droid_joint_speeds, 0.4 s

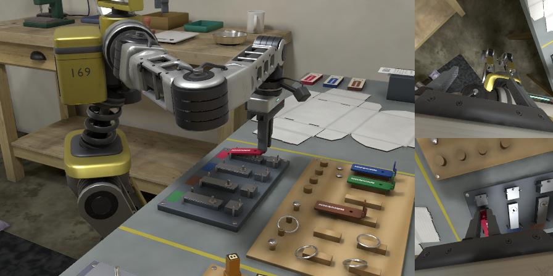R joints 81 81 -76 131 -88 95 -88, 314 -306 56, 0 0 -100, -67 -74 0, 14. L joints 14 130 44 127 -23 100 -124, 180 214 303, 0 0 -100, 0 -100 0, 110. Torso joints 422. Base. Camera -52 -1162 457, 24 89 -39, 96 -26 0

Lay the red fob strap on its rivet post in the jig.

[-0.05, 0.00, -0.04, 0.01, -0.06, -0.06, 0.00, 0.92, 0.00, 0.00, 0.00, 0.00, 0.00, 0.00, 0.00, 0.00, 0.000, 0.000, 0.000, 0.000]
